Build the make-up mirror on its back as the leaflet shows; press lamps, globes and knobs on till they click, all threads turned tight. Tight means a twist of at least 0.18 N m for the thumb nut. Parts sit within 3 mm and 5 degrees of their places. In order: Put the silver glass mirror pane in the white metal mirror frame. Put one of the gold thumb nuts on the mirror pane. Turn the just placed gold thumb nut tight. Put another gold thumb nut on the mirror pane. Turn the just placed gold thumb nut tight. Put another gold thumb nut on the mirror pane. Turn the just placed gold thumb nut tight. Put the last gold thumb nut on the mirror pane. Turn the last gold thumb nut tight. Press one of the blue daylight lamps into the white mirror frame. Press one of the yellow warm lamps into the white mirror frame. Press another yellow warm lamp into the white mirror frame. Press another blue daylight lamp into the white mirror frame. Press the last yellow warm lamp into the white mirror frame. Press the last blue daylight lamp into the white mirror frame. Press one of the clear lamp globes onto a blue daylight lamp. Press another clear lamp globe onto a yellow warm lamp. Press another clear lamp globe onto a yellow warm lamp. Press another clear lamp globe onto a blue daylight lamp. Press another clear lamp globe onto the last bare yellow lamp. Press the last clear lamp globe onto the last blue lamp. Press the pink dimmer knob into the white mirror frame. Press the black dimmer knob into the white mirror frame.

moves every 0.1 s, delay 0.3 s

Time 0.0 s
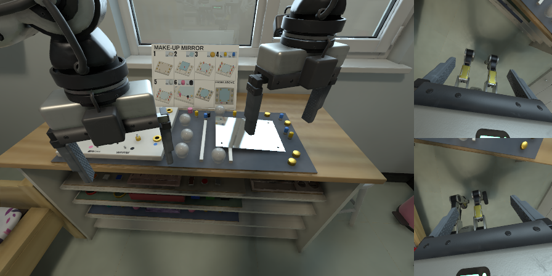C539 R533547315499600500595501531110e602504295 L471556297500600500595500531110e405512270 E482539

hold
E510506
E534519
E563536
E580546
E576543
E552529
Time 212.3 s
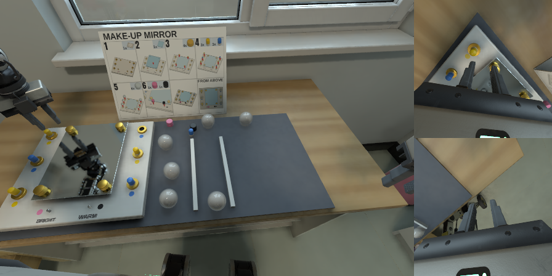C552 R602592288500600500593500463030e631530222 L380605344500600500580500560036e381542272 E505552

L552500502500511500500
L552500503500512499500
L552500503500512499500
L552501503499511500500
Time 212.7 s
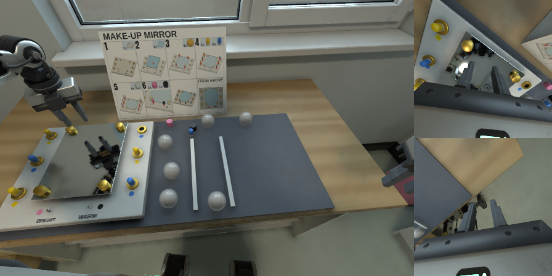C552 R602592288500600500593500463030e631530222 L402603345499600500589501545036e384543276 E505552

L552501503499511500500
L552500503500512500500
L552500502500512500500
L552500503500511499500
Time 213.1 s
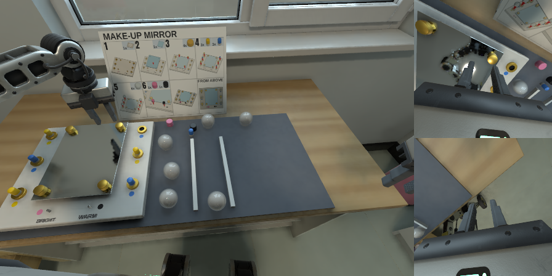C552 R602592288500600500593500463030e631530222 L425603346499600500596501529036e390546283 E505552

L551500503500511499500
L551501503500512500500
L552501503500512500500
L552502503500511500500
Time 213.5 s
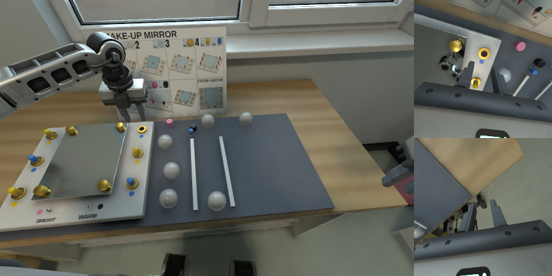C552 R602592288500600500593500463030e631530222 L450603348500600500600500510036e404549295 E505552

L551504503500511500500
L546507502500511499500
L538509502501509499500
L524509501501506500500
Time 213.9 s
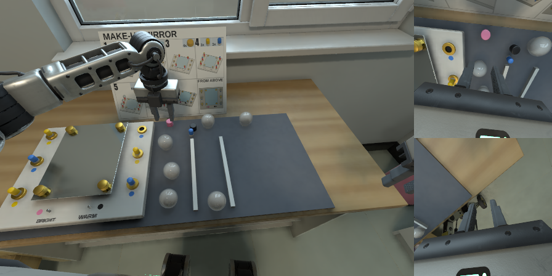C552 R602592288500600500593500463030e631530222 L472604349499600499600501492036e421550303 E505552

L511504501
L502501500
hold
hold
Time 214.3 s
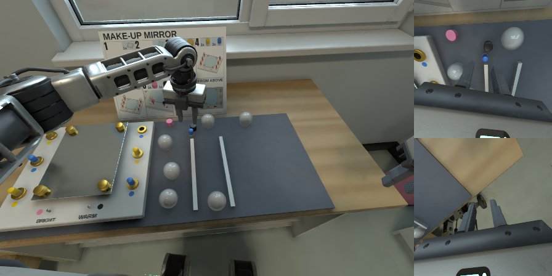C552 R602592288500600500593500463030e631530222 L486607350499600500598501481036e429551306 E505552

hold
L500515501
L500529501
L501530500
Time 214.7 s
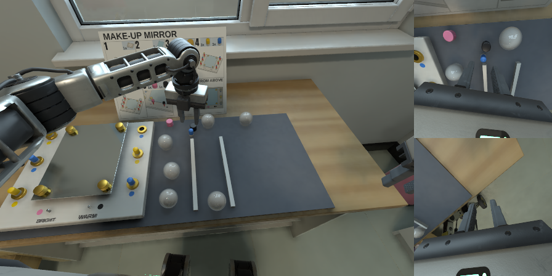C552 R602592288500600500593500463030e631530222 L486608350499600500598501481036e430552306 E505552

L501521500
L500515500
L499511500
L500506500
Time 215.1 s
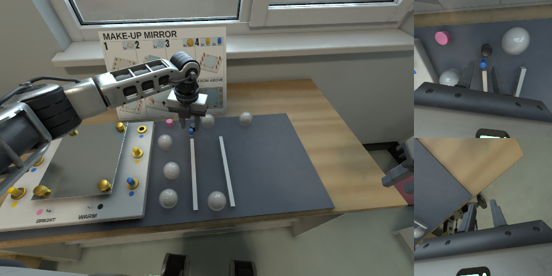C552 R602592288500600500593500463030e631530222 L487617350499600500598501481036e431555305 E505552

hold
L500500500
hold
hold
